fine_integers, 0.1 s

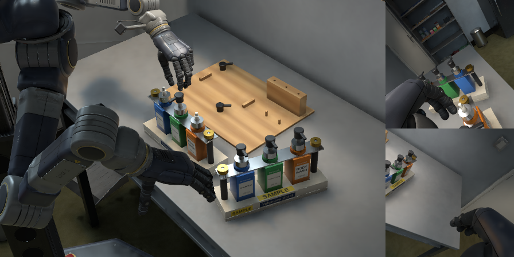R 270 -521 384, 0 0 -100, 98 20 0, 96, tips 15 -12 123, 21 106 124, 4 106 125, -13 107 122, -28 104 102. L 363 55 233, 5 -25 -97, -47 85 -25, 35, tips 16 -22 124, 23 -72 126, 6 -72 125, -10 -41 66, -21 -39 60. Base. Camera 212 -1287 1160, 10 77 -63, 98 -19 -7
27021,-52075,38448,-19881,-24278,-32,9600,1495,-1205,12306,2111,10565,12424,395,10632,12532,-1254,10668,12163,-2814,10436,10223,36311,5525,23287,7560,-30084,4091,3463,1555,-2221,12390,2344,-7180,12574,613,-7187,12520,-991,-4071,6595,-2119,-3858,5992,0,0,0

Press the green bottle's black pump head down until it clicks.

27104,-52119,38400,-19879,-24277,-24,9600,1492,-1200,12307,2112,10562,12425,393,10631,12533,-1256,10666,12164,-2815,10434,10224,36340,5464,22904,7536,-30043,4100,3430,1540,-2231,12389,2346,-7174,12576,610,-7193,12517,-993,-4070,6597,-2093,-3861,6005,-8,-1,0
